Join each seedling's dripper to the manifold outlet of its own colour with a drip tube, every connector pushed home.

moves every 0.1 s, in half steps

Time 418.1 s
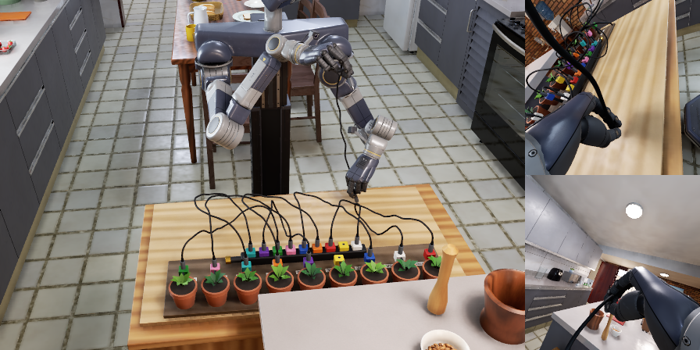C535 R557653591568554450524419447000t515539625i523550625m506555626r490543558l478541553e469706609 L574767609501600506569495572000t515464625i524451625m507446626r490459561l479460555e602757686

R463548501509510508500t500506498i500499500m500495498 L521436497496494502500
R457556502512510511500r500499501l501500501 L538424494493488503500
R456558504512510511500 L553420493493484503500
R456558501512510511500r500499502 L563418490492482504500
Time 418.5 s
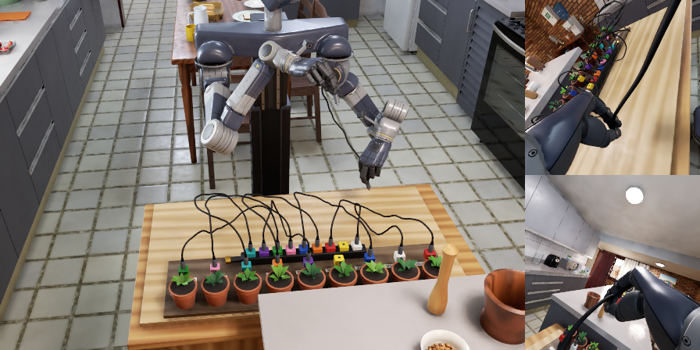C535 R548666591560563450525426438000t515538625i523550625m506554626r490542559l479541554e465712610 L584750607499600501562500579000t515464625i523451625m507446626r490459561l479460555e609750682

R456560501512512511500t500507498e471524504 L564416488492482504500e545454487
R456560501512512511500t500508498r499500500e469522506 L564416488492480504500e545452487
R457558502512510511500e471524507 L564418488492480504500e541454487
R456558501512510511500t500509497i500498499 L563418490491480506500e536454486
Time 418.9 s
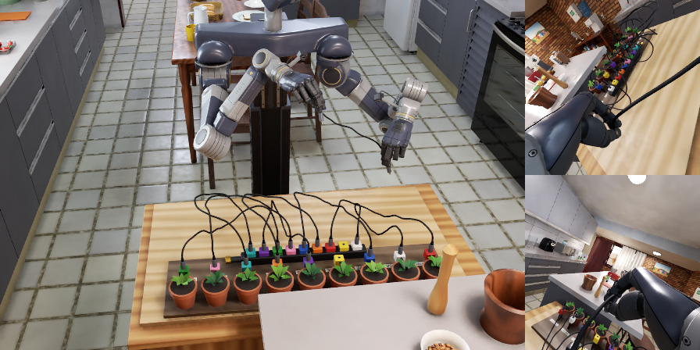C535 R538680591550571451525434429000t515538625i523550625m506555627r490541560l479541554e458718611 L598732604495600495549507587000t515464625i523451625m507446626r490459561l479460555e619740679

R456558501512510511500t500509497m500494497r500501499l500500499 L564416491492482504500e535450488
R457558502512510511500r500501498 L566418489492482504500e532448488
R457558502514510512500l500500499 L564418488491480503500e530446489
R458560498513512513500t500509497 L562418487491480503500e527446489
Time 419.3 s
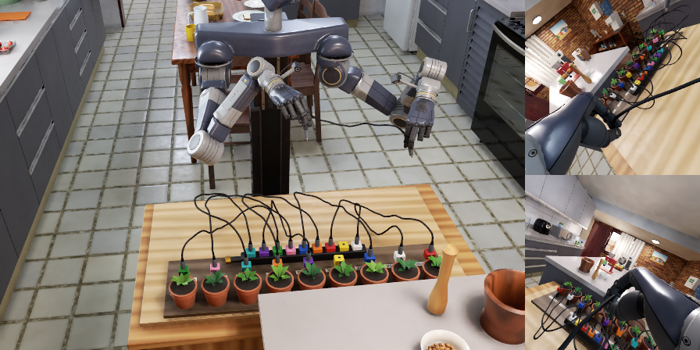C535 R530692591542579455524442422000t516539625i524549625m507555627r490542558l478541553e452724614 L611716601493599488538514591000t515464625i523451625m507446626r490459561l479460555e626729677

R461556493511510512500 L560424483492482504500e523446487
R471542471510510510500 L549442468492484504500
R486530447510510510500 L538462448493484503500
R500516422509508508500 L528482427493486503500
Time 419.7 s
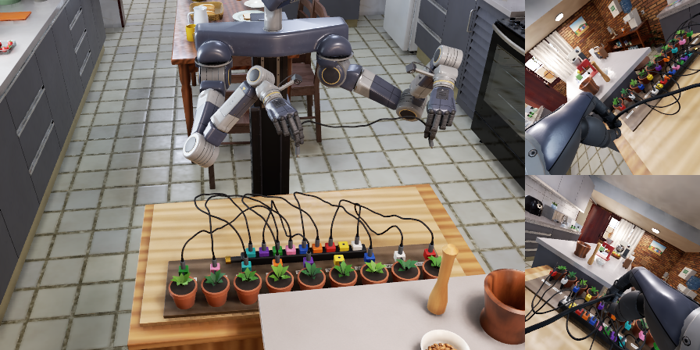C535 R524702585532585458523451416000t516539625i524549625m507555627r490542558l478541553e448728617 L623703593491598482525520595000t515464625i523451625m507446626r490459561l479460555e630719672

R509506405508508506500 L520496414493488503500
R515502396508508506500e513472485 L515504411494488501500
R515500396507506507500e515464481 L515504411494488501500t501492498m500504498r500499499
R512498397507506507500e522462481 L515502411494488501500t501491497l500500499
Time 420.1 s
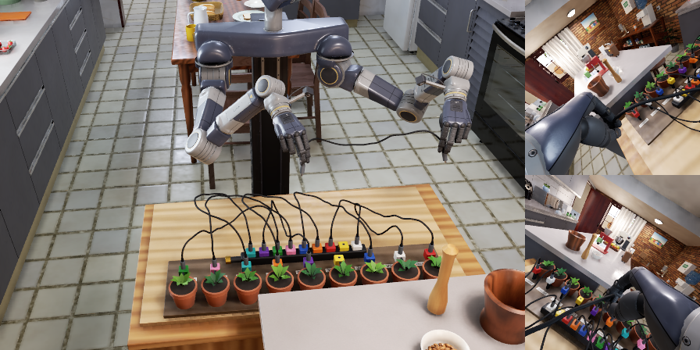C535 R527704560524590464521459411000t516539625i524549625m507555627r490542558l478541553e451722614 L628703571491597477515524596000t515464625i523451625m507446626r490459561l479460555e627715662

R514498398505508506500e528462483 L513502410494488501500t501490497i499503499m499504498r500499498
R515498396505508506500e536454483 L513504410493486503500m499505498l500499498
R515500396505508506500e542450485 L515504411492486502500r500499498
R517500398507506505500e549446488 L514504412492488502500
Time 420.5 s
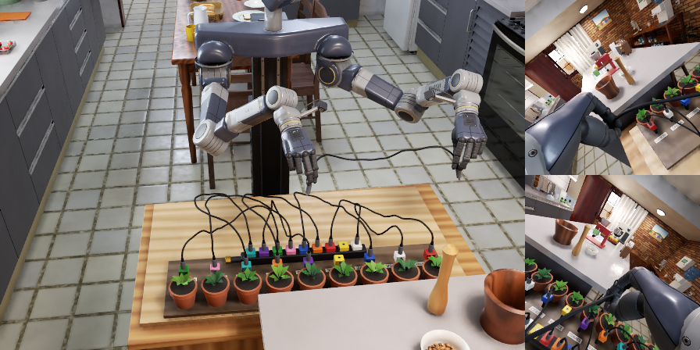C535 R530705537517593468517465408000t516539625i524549625m507555627r490542558l478541553e458712610 L632704551491596472506529596000t515463625i523451625m506446626r490458558l478459553e623709652

R521504405507506505500e558446493 L510506417493490503500l500500499
R531518429508502498500e557456498 L500512437495496504500
R545534456510496492500 L490520457494502505500
R555552479511490488500 L480526479493510507500t501491498m500504498
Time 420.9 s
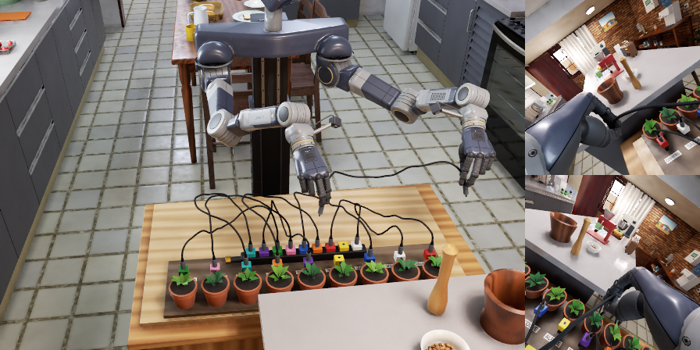C535 R537710523517595475517472405000t516539625i524549625m507555627r490542558l478541553e470703609 L632707538488594469503532595000t515463625i523451625m506446626r490457558l478459552e618704643

R562566498512488486500 L473530496493514510500t500493498i500502499l501500501
R550580505513488485500 L470532501493516510500r500501501
R531588504510488485500 L468534500493516510500r500501502l501501502
R511588502508490488500 L468534500493516510500m499504499
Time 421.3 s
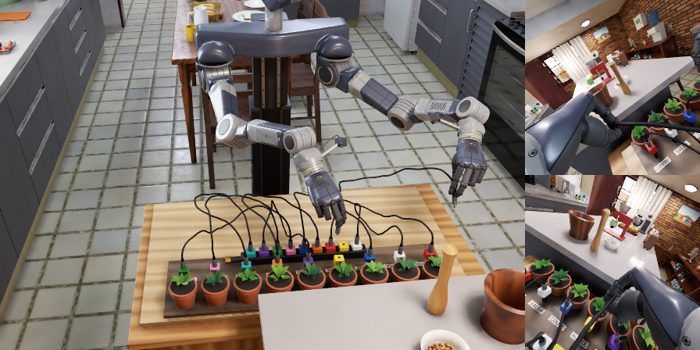C535 R548729523530595487524480405000t516539625i524549625m507555627r490542558l478541553e476708611 L625715537476591466512537592000t514464625i523454624m507446626r490458560l479460554e616710642

R501580503506494492500 L468532500495516511500
R496566502 L470532501495516511500
R497552505 L472530502493516510500
R497534505 L479522503495512507500
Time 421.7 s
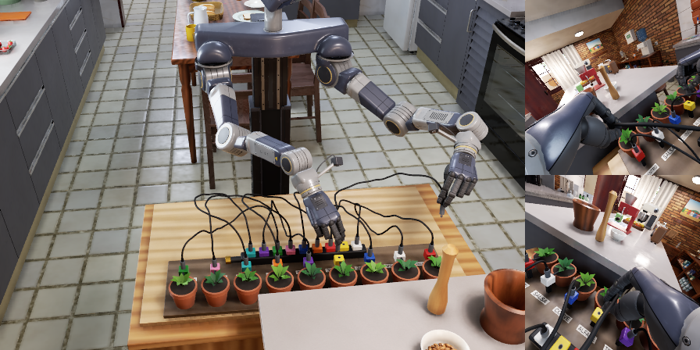C535 R548743523532594490525481405000t516539625i524549625m507555627r490542558l478541553e476716613 L619722537465587466520542588000t514464625i523454624m506447626r490458560l479460554e613715642

R498520503 L486512503498506503500
R498508503 L491504503501502503500
L493500503
hold
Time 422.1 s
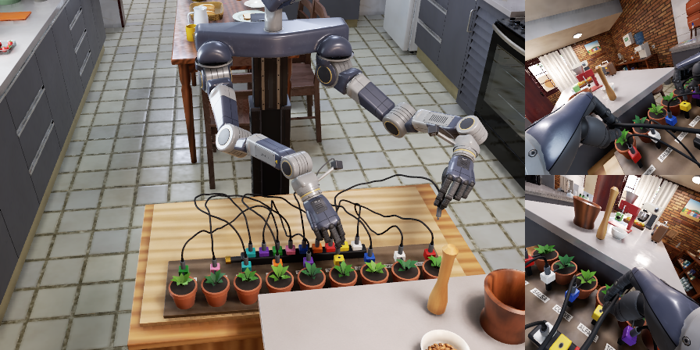C535 R549745523532594489525481405000t516539625i524549625m507555627r490542558l478541553e476717614 L618723536463587466521543588000t514464625i523454624m506447626r490458560l479460554e612716641

hold
hold
hold
hold
hold
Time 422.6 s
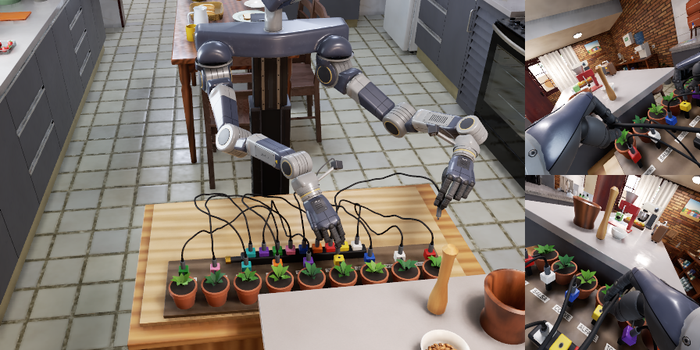C535 R549745523532594490525481405000t516539625i524549625m507555627r490542558l478541553e476717614 L618723536463587466521543588000t514464625i523454624m506447626r490458560l479460554e612716641

hold
hold
R501498503
R503498502
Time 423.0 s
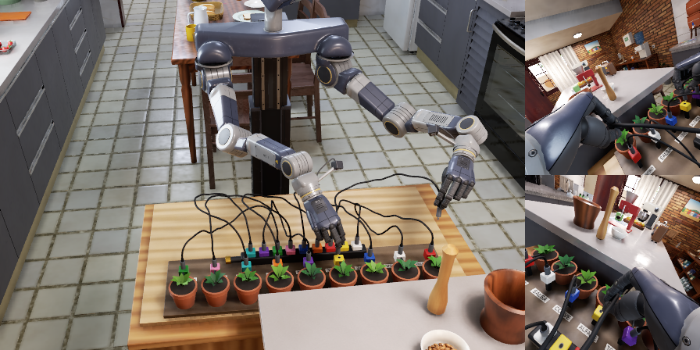C535 R549745523532594490525481405000t516539625i524549625m507555627r490542558l478541553e476717614 L618723536463587466521543588000t514464625i523454624m506447626r490458560l479460554e612716641

R506500502
R503502502
R501502503
R498502503
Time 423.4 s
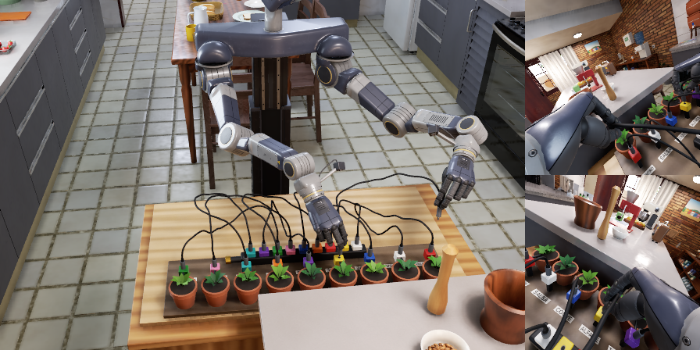C535 R550746523532594490525481405000t516539625i524549625m507555627r490542558l478541553e477716614 L618723536463587466521543588000t514464625i523454624m506447626r490458560l479460554e612716641

R498502503
R498504503
R497506505
R497506505
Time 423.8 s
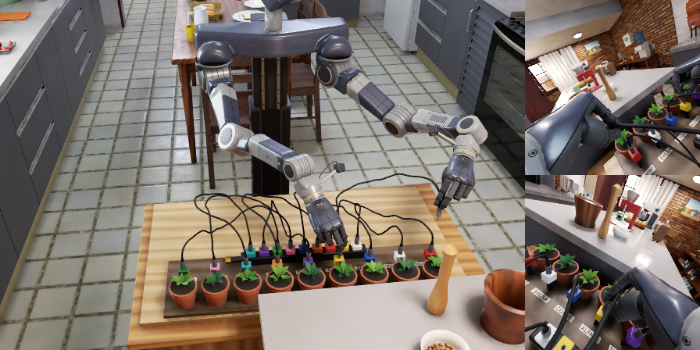C535 R550747523532594490525481405000t516539625i524549625m507555627r490542558l478541553e477717614 L618723536463587466521543588000t514464625i523454624m506447626r490458560l479460554e612716641

R496506502
R496508502
hold
R497508505 L498498503
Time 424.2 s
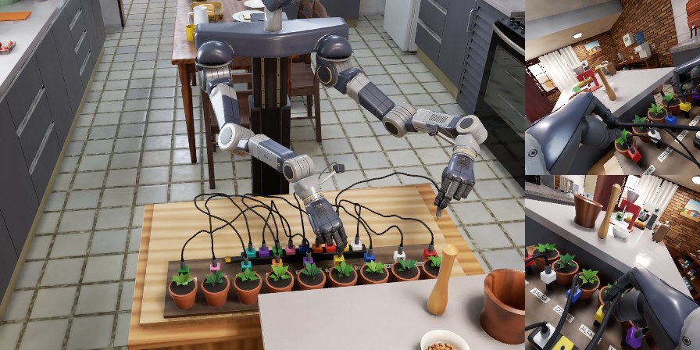C535 R550748523533594489525480405000t516540624i524550625m507555626r490542558l478541553e477717614 L618723537463587466521543588000t514464625i523454624m506447626r490458560l479460554e612716641

R500510507495500514500
R502512508489500527500
R505512511486500534500
R502514508487500533500
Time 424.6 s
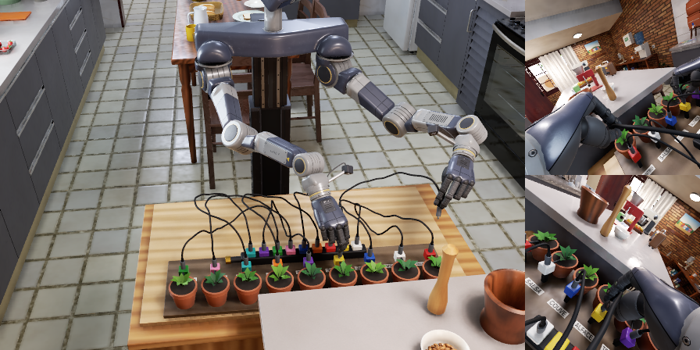C535 R551748523515597481529477407000t516541624i524550625m507556627r490542558l478541553e480715614 L618723537463587466521543588000t514464625i523454624m506447626r490458560l479460554e612716641

R498514506493500522500
hold
hold
hold
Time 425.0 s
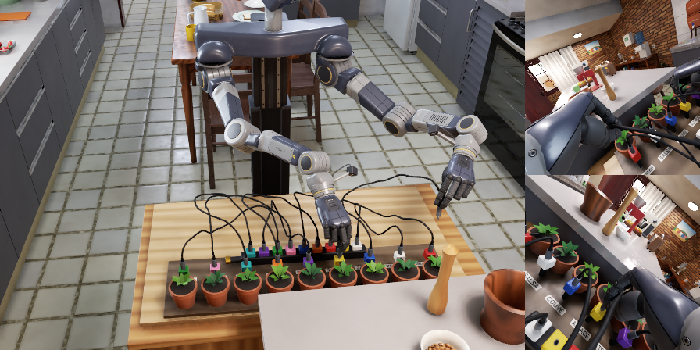C535 R551749524509597478531477408000t516541624i524550625m507556627r490542558l478541553e482714615 L618723537463587466520543588000t514464625i523454624m506447626r490458560l479460554e612716641

hold
hold
hold
R492512504t499508497i499497499m499492496r500500499l500500499
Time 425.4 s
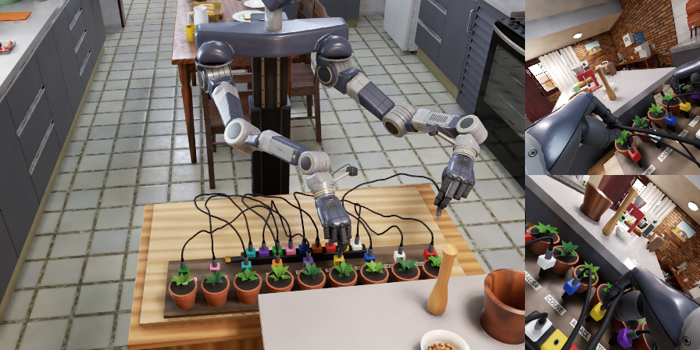C535 R551749524509597478531477408000t516541624i524550625m507556627r490542558l478541553e482714615 L618723537463587466521543588000t514464625i523454624m506447626r490458560l479460554e612716641

R489516505t500509497m499491496r500501499l500501499
R489520505i499496499r500501498l500501499
R491526506
R492532504t499509497
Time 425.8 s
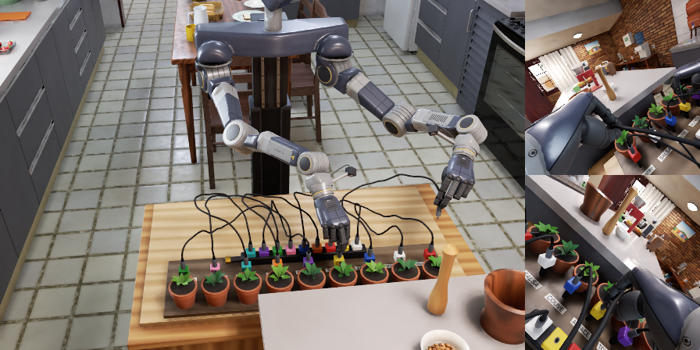C535 R551749524510597478531476408000t517542624i524550625m507557627r490543556l478542552e481715615 L618723537463587466521543588000t514464625i523454624m506447626r490458560l479460554e612716641

R491536503e502504501
R491540503e502504501
R489542502e503504499
Re505508503
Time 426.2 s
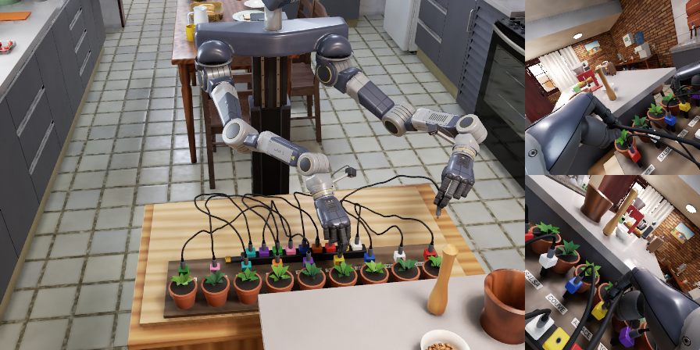C535 R551750524510597477531475408000t517543623i524551626m507558627r490543556l478542551e481715615 L618723537463587466521543588000t514464625i523454624m506447626r490458560l479460554e612716641

R487540501
hold
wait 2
R486540503
R484542502
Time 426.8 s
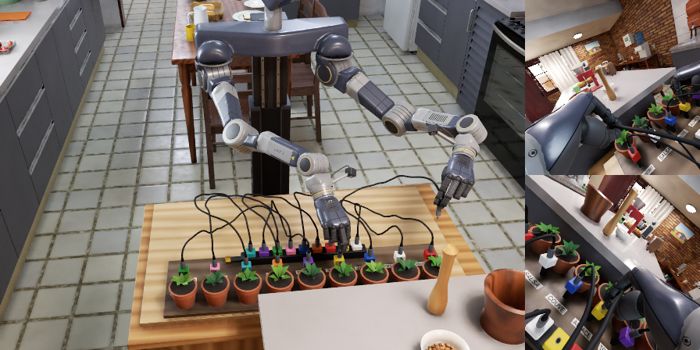C535 R551750524510597477531475408000t517543623i524551626m507558627r490543556l478542551e481715615 L618723537463587466521543588000t514464625i523454624m506447626r490458560l479460554e612716641

hold
R489536502
R489538502
hold
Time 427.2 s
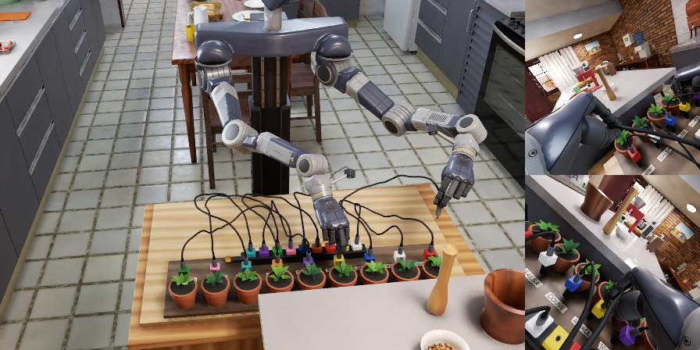C535 R550751524510597477531475408000t517543623i524551626m507558627r490543556l478542551e481716615 L618723537463587466521543588000t514464625i523454624m506447626r490458560l479460554e612716641

R489538502
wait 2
R491532503
R492526502
R493516503502502501500
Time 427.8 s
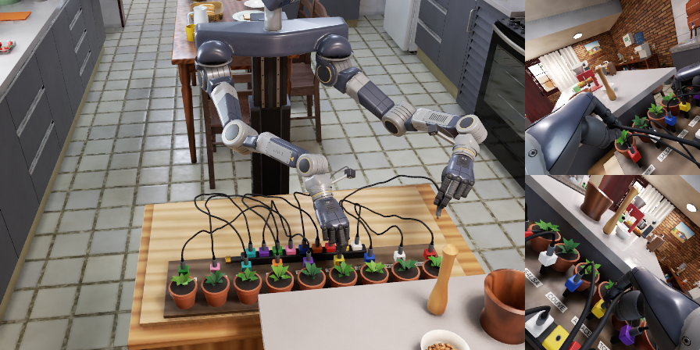C535 R550751524510597477531475408000t517543623i524551626m507558627r490543556l478542551e481716615 L618723537463587466521543588000t514464625i523454624m506447626r490458560l479460554e612716641

R495506504500500500500i498496498
R495498504t499504499i499498499m499492497r500499502l501499501
R497494505500500500500t499498500i499503500m499497498r500498506l501499503
R497494505t499491501i501510501m499503498l500498504
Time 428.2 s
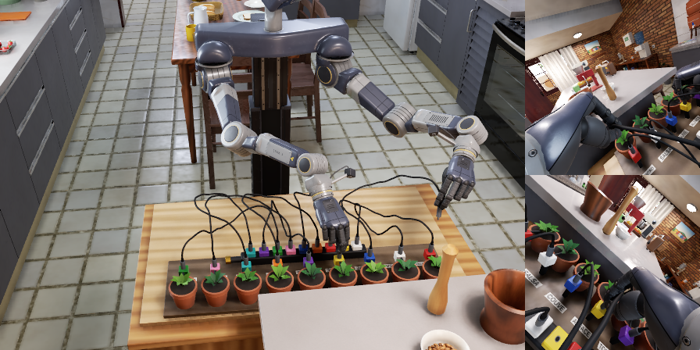C535 R550750524510597477531475408000t517542624i524551625m507557627r490542557l478541552e480717615 L618723536463587466520543588000t514464625i523454624m506447626r490458560l479460554e612716641

R497492505t498494501i500506500m500500498r500499507l501498506
R495492504t498488501i500510500m500508499r500499505 L488494507499500497500
R492494502t499496500i500503500m500503500r500499503l501500503 L481494506501496496500
R484490499t500493500i500508500m500508500r500500501 L470490509502492489500e504518515
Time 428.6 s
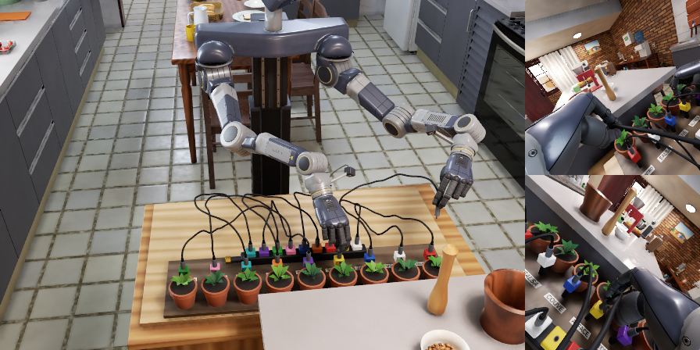C535 R550749524510597477531475408016t514531625i524562626m506563625r490540566l479539559e479717614 L617723537465587466520542588000t514464625i523454624m506447626r490458560l479460554e612718642

R478484497t501498500i500503500m500502500l500500501 L458486512503490485500e506522519
R475470495506500499500t500495500i500505500m500504500 L445484516504486483500e505522518
R475456495510500500500t500497500 L437482518505484482500
R479440495512500501500t500496500i500503500m500503500 L436480519505484482500
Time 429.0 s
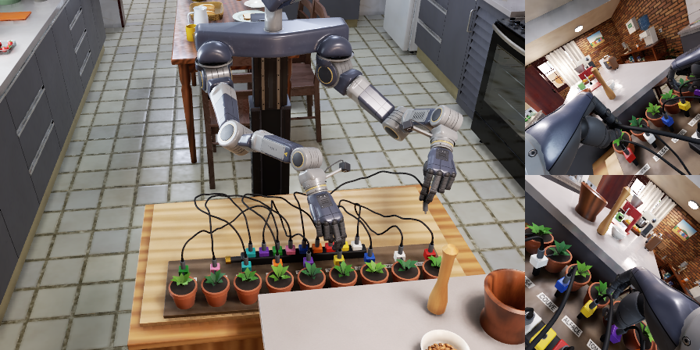C535 R545743523510598480531478407025t515527625i524567626m506567625r490540566l479539560e477714613 L607720540480592466516537591000t514464625i523454624m506447626r490458560l479460554e614723646

R483432496512500501500i500502500m500503500 L436482519505484482500t501490498m500504498
R485424497509500501500t500498500i500502500 L437482518506484480500
R478422500503500499500t500498500i500502500m500502500 L437482515505484482500t501489497i500501500m500505498r499500499l500499499
R462432503499498494500 L433484513505486486500t501488496
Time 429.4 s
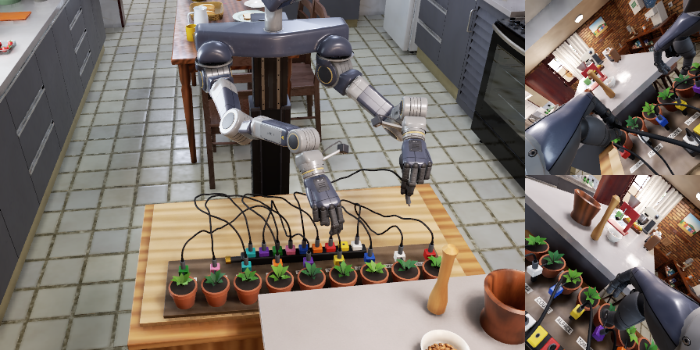C535 R542728522510599486531484406031t515524625i524570626m506570625r490540566l479539560e479703611 L594717543497595468509532594000t514464625i523454624m507446626r490459560l479460554e613722645

R442450507495498489500t500500499m500500499e436516488 L430488510507488490500m499506497r500499498l500499498
R417470511492498483500m500499500 L427496504507492497500i499502499
R399486516491498477500t500501500i500499500 L425500500505494506500t501489497
R394494517488498475500 L425504497505496511500e473494472
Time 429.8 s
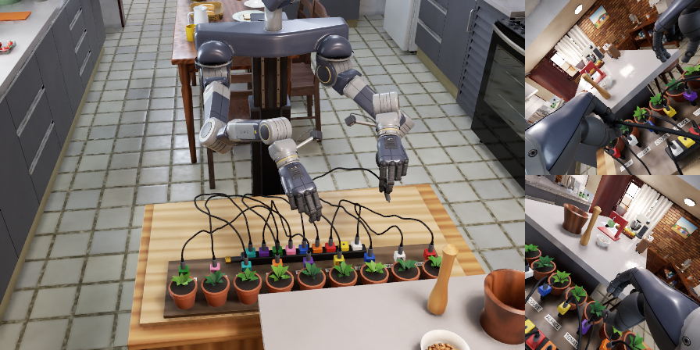C535 R529720523519597482530477407031t515524624i524570626m506570625r490540566l479539560e460713610 L581716544502596472504528596000t515463625i524453624m506446626r490458558l478459552e608720639

R394494520488496475500t500501501i500498500m500499500 L426506495504496512500e472494474
R393494519488496475500t500504499i499497499m500497499 L426508495505496513500e468498473
R393494519488496475500t500501500i500499500m500499500 L428508495504498515500t501490497e465500474
R398496518490496476500t500501500m500499500 L436506495504498512500t501492498i499501500m500505498l500500501e469500479
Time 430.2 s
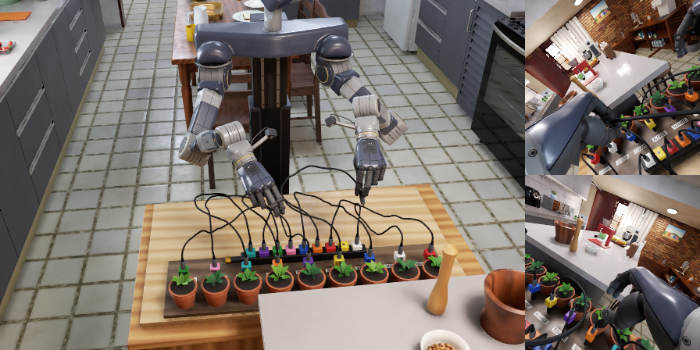C535 R504719526539588473526461412026t515527624i524567625m506568625r490540566l479539560e442729618 L563717542492597476498524597000t515462625i524453624m506446626r490458558l478459552e602719634

R408496515491496477500t500499500 L446504497503498509500r500501501l500501501
R432498512492498483500i500499500 L462502499503498507500r500501502l500501502
R460498509495498489500 L481502499501498506500
R484498506 L494500501
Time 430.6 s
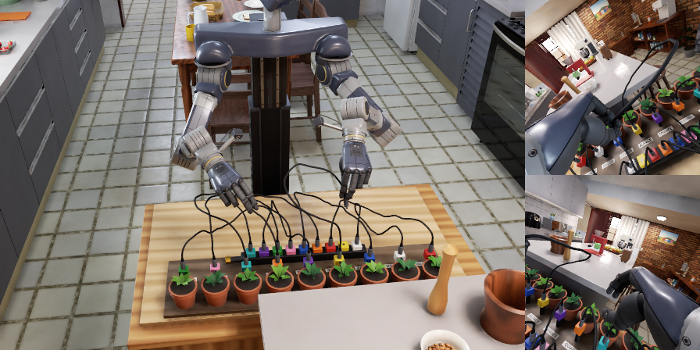C535 R489718529551580469522453415027t515526624i524567625m506568625r490540566l479539560e435736625 L554718541487597477495522597000t515463625i523452625m506445627r490459560l478460554e598719631

hold
Rt500501500
hold
hold
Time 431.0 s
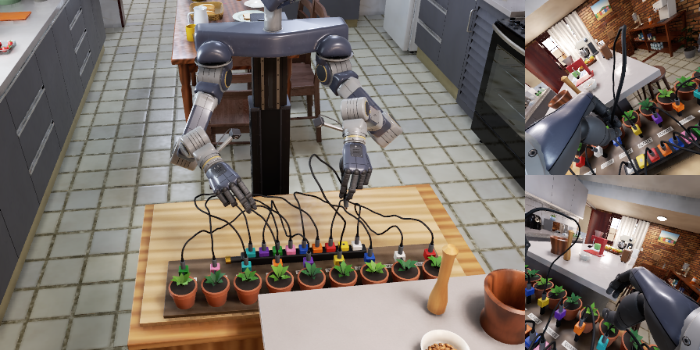C535 R489718529551580469522453415026t515526624i524567625m506568625r490540566l479539560e435736625 L554718541487597477495522597000t515463625i523452625m506445627r490459560l478460554e598719631

hold
hold
R502500504
L502500501
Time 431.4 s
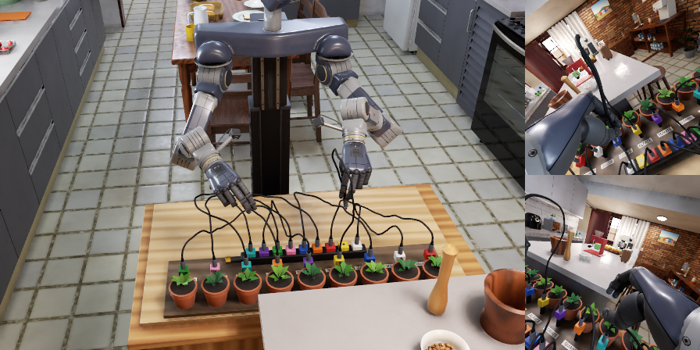C535 R489718529551580469522453415026t515527624i524567625m506568625r490540566l479539560e435736625 L554718541487597477495522597000t515463625i523452625m506445627r490459560l478460554e598720631

hold
hold
L499498504
hold
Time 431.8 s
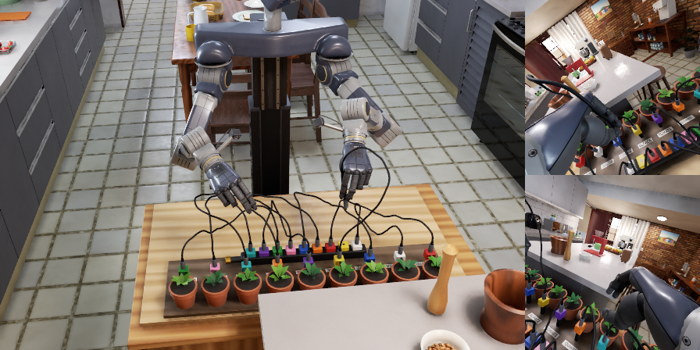C535 R489718529551580469522453415026t515527624i524567625m506568625r490540566l479539560e435736625 L554718541487597477495522597000t515463625i523452625m506445627r490459560l478460554e598720631

hold
hold
hold
hold
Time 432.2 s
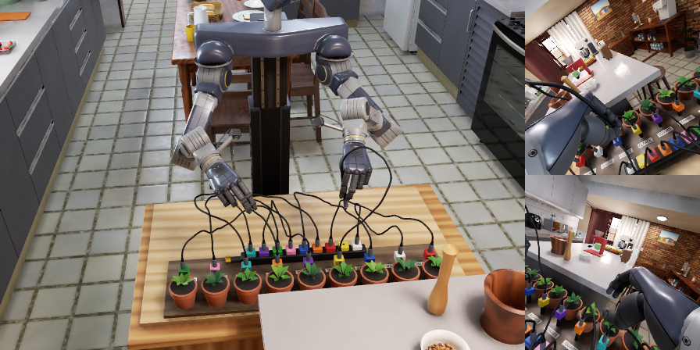C535 R489718529551580469522453415026t515527624i524567625m506568625r490540566l479539560e435736625 L554718541487597477495522597000t515463625i523452625m506445627r490459560l478460554e598720631

hold
hold
hold
L501508503
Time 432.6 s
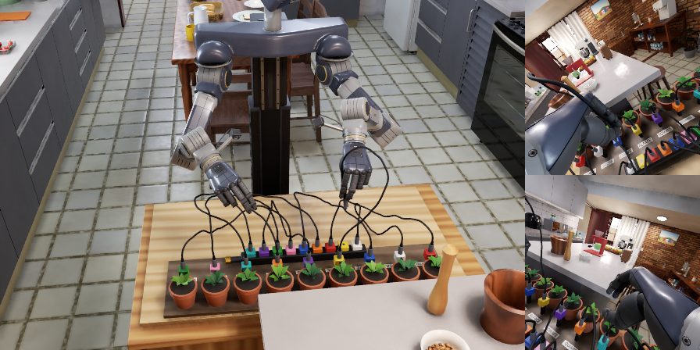C535 R489718529551580469522453415026t515527624i524567625m506568625r490540566l479539560e435736625 L554718541487597477495522597000t515463625i523452625m506445627r490459560l478460554e598720631

L501520503501502503500
L500538500501504506500
L500552500500506507500
L500560500502506508500
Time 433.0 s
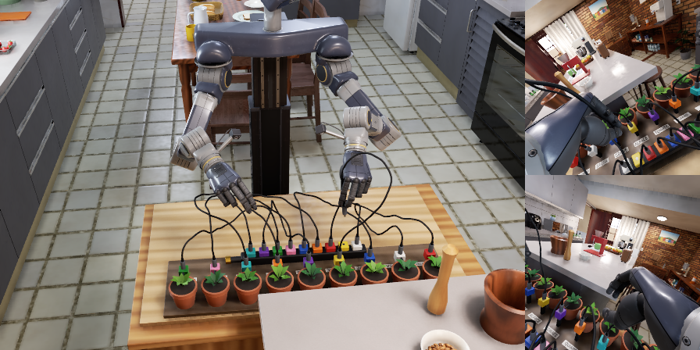C535 R489718529551580469522453415026t515527624i524567625m506568625r490540566l479539560e435736625 L554725541484596478497522598000t515463625i523452625m506445627r490459560l478460554e598725634

L501560503502506508500
L505554506500506507500e504530522
R499498502 L509546508501506506500
L513540509501504506500
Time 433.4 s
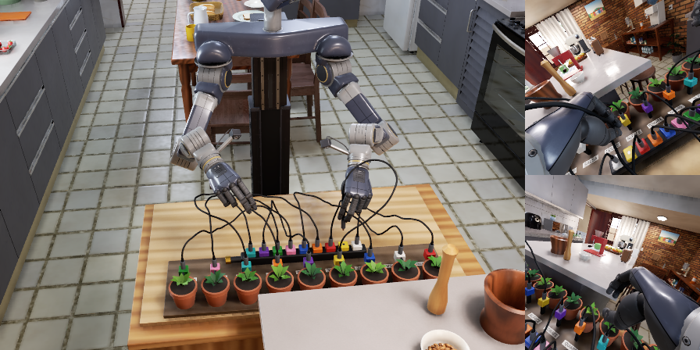C535 R489718529551580469522453415026t515527624i524567625m506568625r490540566l479539560e435736625 L554737541478595480500521598000t515463625i523452625m506445627r490459560l478460554e598732639

L515538510501504506500
L514534512501504506500
L512532511501504506500
L508530510501502506500
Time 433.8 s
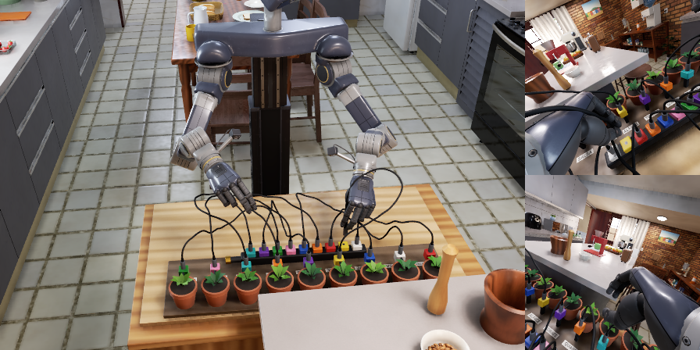C535 R489718529551580469522453415026t515527624i524567625m506568625r490540566l479539560e435736625 L557746543473595482502520598000t515463625i523452625m506445627r490459560l478460554e599738644

L504528508501502503500
L501518506
L501512506502502501500
L501504503
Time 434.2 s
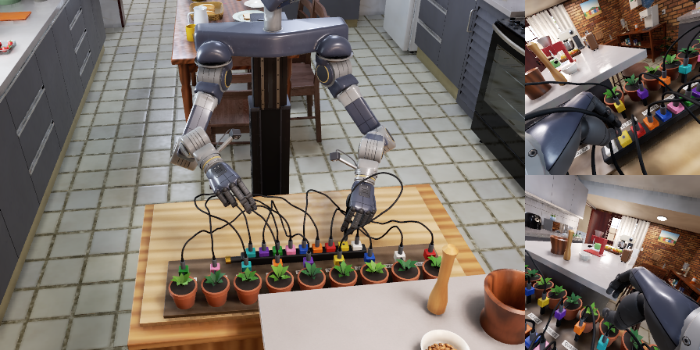C535 R489718529551580469522453415026t515527624i524567625m506568625r490540566l479539560e435736625 L558751544471594483504519598000t515463625i523452625m506445627r490459560l478460554e598740647

hold
hold
hold
hold
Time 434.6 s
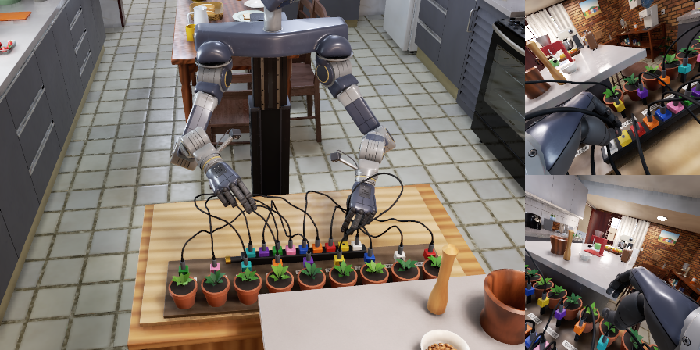C535 R489718529551580469522453415026t515527624i524567625m506568625r490540566l479539560e435736625 L558751544470594483504519598000t515463625i523452625m506445627r490459560l478460554e598740646

hold
hold
hold
L496502502506500502500
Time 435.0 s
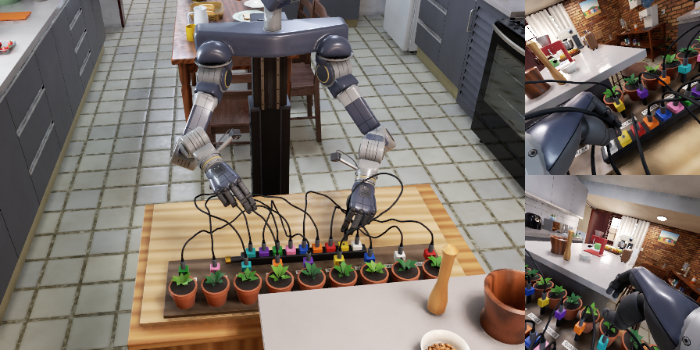C535 R489718529551580469522453415026t515527624i524567625m506568625r490540566l479539560e435736625 L558752544470594484504518598000t515463625i523452625m506445627r490459560l478460554e598740646

L493506503511500505500
L493506503508500503500
L496504502
L498504503
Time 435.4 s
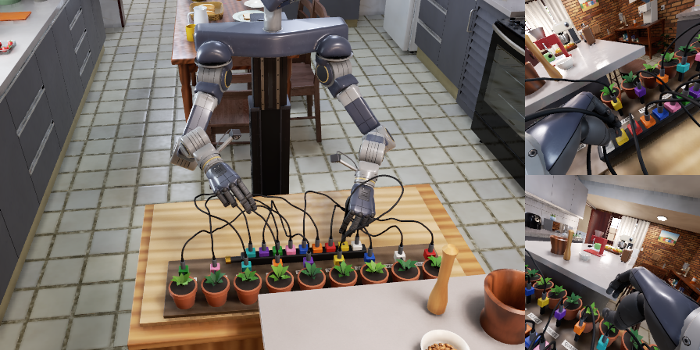C535 R489718528551580469522453415026t515527624i524567625m506568625r490540566l479539560e435736625 L557753544469594488503514599000t515463625i523452625m506445627r490459560l478460554e598739645

L501504503
L501506503
L501508503
L499508502
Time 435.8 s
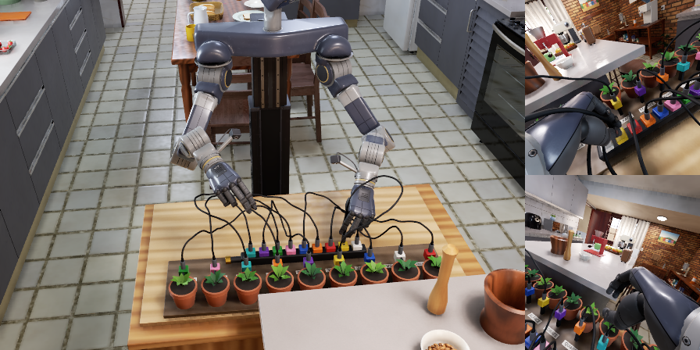C535 R489718529551580469522453415026t515527624i524567625m506568625r490540566l479539560e435736625 L557754545469594488503514599000t515463625i523452625m506445627r490459560l478460554e598740645

L499510502
hold
L498510503501500498500t501491497i500503499m500506497l501500500
L498510503498500489500t501490497
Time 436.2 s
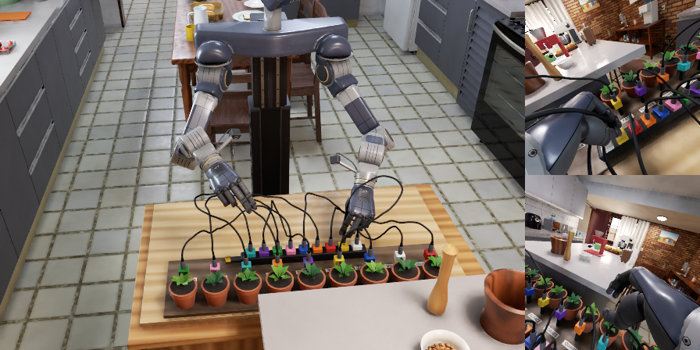C535 R489718529551580469522453415026t515527624i524567625m506568625r490540566l479539560e435736625 L557754544469594487503514599000t515463625i523452625m506445626r490459560l478460554e598740646

L495510504495500479500i499503499r500499499l500500499e503498499
L494512505492500476500t500489497m499507497l500499498e503498499
L494512505491500474500r499499498
L494514505491500474500
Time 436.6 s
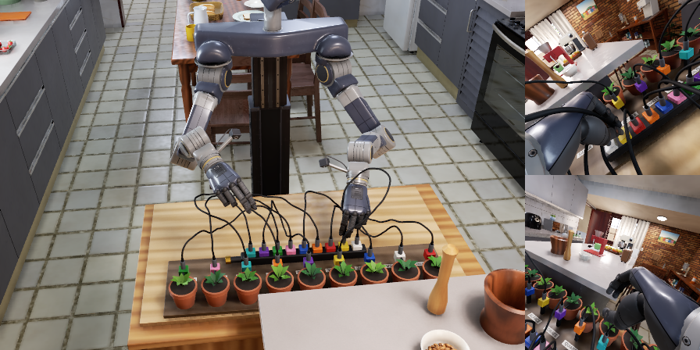C535 R489718529551580469522453415026t515527624i524567625m506568625r490540566l479539560e435736625 L557755545485597481506520598000t515462625i523453625m506445626r490458558l478459553e598740646

L495514504492500476500
L496512502497500483500
hold
hold
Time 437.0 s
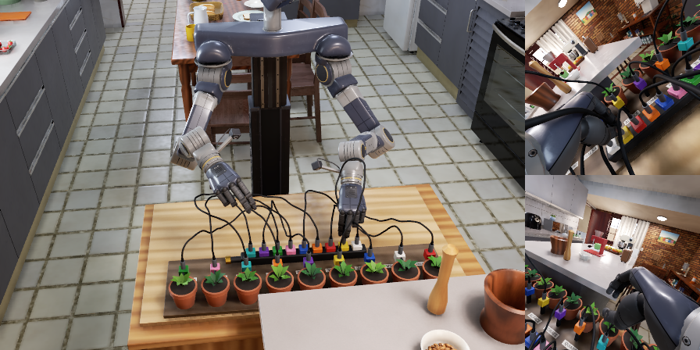C535 R488718529551580469522453415026t515527624i524567625m506568625r490540566l479539560e435736625 L556755545496597477508523597000t515461625i523452625m506445627r490457558l478459552e597740645

hold
hold
hold
hold
